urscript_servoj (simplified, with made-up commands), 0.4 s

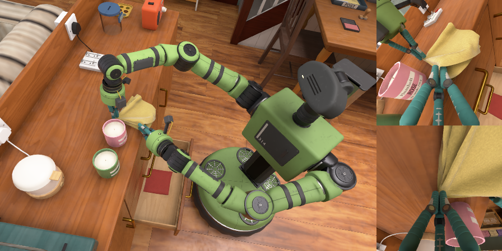R joints 124 52 -124 55 113 -90 -65, 551 -456 615, 11 5 -99, -89 45 -8, 3. L joints 82 -14 -80 57 111 -29 132, 491 -354 616, 6 -95 -31, -98 0 -21, 4. Torso joints 454. Camera 713 75 1383, -41 -37 -83, -79 59 13
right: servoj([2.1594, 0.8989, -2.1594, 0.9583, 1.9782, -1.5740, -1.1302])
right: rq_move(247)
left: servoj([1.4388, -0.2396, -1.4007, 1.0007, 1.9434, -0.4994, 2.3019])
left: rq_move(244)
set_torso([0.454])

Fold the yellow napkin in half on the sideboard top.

right: servoj([2.1119, 0.8677, -2.1365, 0.9200, 1.9877, -1.5244, -1.1060])
right: rq_move(255)
left: servoj([1.4038, -0.2421, -1.3642, 0.9422, 1.9862, -0.5380, 2.3052])
left: rq_move(255)
